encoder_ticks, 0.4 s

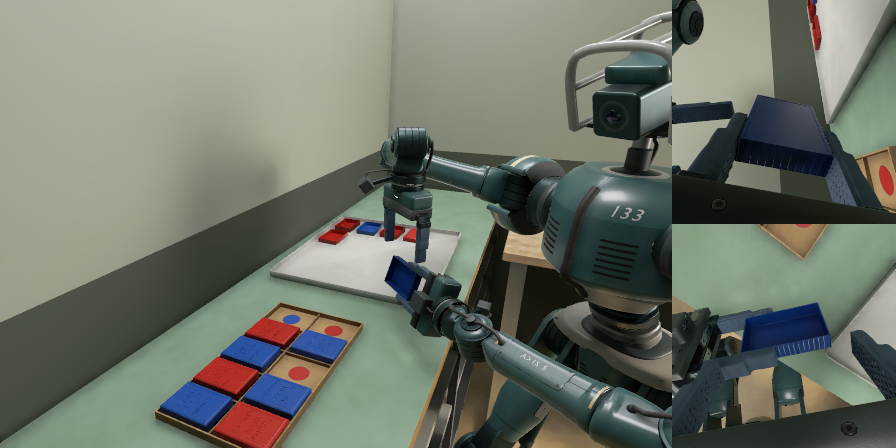R joints 106 51 -81 115 -72 104 67, 383 -199 214, 0 0 -100, 0 -100 0, 110. L joints 67 22 -90 103 -2 9 -40, 382 -176 140, 0 -100 0, 33 0 -95, 62. Torso joints 367. Base. Camera 817 484 549, -36 -87 -34, -92 38 0
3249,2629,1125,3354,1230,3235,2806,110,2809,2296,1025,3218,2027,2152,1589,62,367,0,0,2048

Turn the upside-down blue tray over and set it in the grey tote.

3249,2629,1125,3355,1230,3235,2807,110,2767,2294,1072,3221,1748,2156,1288,51,367,0,0,2048
